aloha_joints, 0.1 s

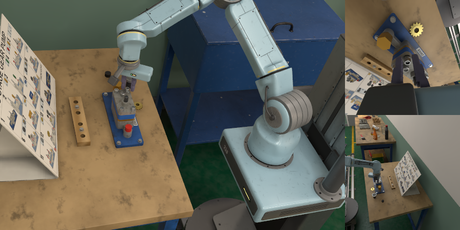R joints -108 -54 -113 103 -77 75 112, 493 -262 102, -1 1 -100, -88 47 1, 19. Torso joints 524. Camera 821 788 1071, -32 -65 -69, -94 28 17
[-1.882, -0.945, -1.981, 1.804, -1.342, 1.307, 1.963, 0.26, 0.524]

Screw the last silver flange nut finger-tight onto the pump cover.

[-1.879, -0.981, -1.937, 1.798, -1.400, 1.356, 1.544, 0.26, 0.525]
